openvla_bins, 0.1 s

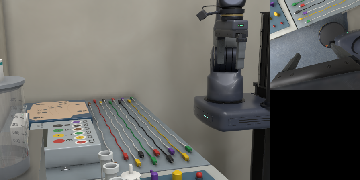R 278 -82 979, 2 98 20, -20 -19 96, 110. Base. Camera 1237, -2 -98 -20

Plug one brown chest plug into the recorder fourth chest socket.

128 128 128 128 128 128 255 132 128 131
